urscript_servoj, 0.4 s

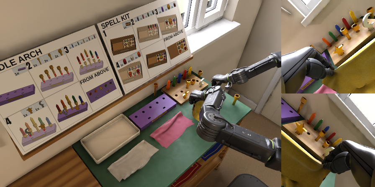R joints 101 33 -112 104 47 -62 88, 594 -95 101, 14 0 -99, 99 0 14, 0, tips 11 36 104, 19 41 105, 2 42 106, -10 39 102, -24 39 92. L joints 101 31 -113 103 48 -62 88, 595 86 102, 14 0 -99, -99 0 -14, 0, tips 12 -35 105, 18 -43 106, 3 -40 106, -11 -38 102, -23 -40 92. Torso joints 649. Base. Camera 120 905 1091, 53 -45 -72, -65 -76 0
servoj([1.7612, 0.5774, -1.9567, 1.8106, 0.8259, -1.0842, 1.5318]) # right
rq_move(255) # right
set_thumb([0.011, 0.036, 0.104]) # right
set_index([0.019, 0.041, 0.105]) # right
set_middle([0.002, 0.042, 0.106]) # right
set_ring([-0.010, 0.039, 0.102]) # right
set_little([-0.024, 0.039, 0.092]) # right
servoj([1.7709, 0.5454, -1.9659, 1.7968, 0.8335, -1.0885, 1.5446]) # left
rq_move(255) # left
set_thumb([0.012, -0.035, 0.105]) # left
set_index([0.018, -0.043, 0.106]) # left
set_middle([0.003, -0.040, 0.106]) # left
set_ring([-0.011, -0.038, 0.102]) # left
set_little([-0.023, -0.040, 0.092]) # left
set_torso([0.649])
set_base([0.000, 0.000, 0.0000])

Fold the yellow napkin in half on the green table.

servoj([1.8027, 0.6044, -1.9310, 1.8764, 0.7840, -1.1336, 1.5578]) # right
set_thumb([0.019, 0.076, 0.076]) # right
set_index([0.014, 0.017, 0.090]) # right
set_middle([0.005, 0.027, 0.098]) # right
set_little([-0.023, 0.039, 0.092]) # right
servoj([1.8128, 0.5714, -1.9388, 1.8572, 0.8024, -1.1338, 1.5632]) # left
set_thumb([0.019, -0.077, 0.075]) # left
set_index([0.014, -0.016, 0.091]) # left
set_middle([0.005, -0.027, 0.097]) # left
set_little([-0.023, -0.040, 0.091]) # left
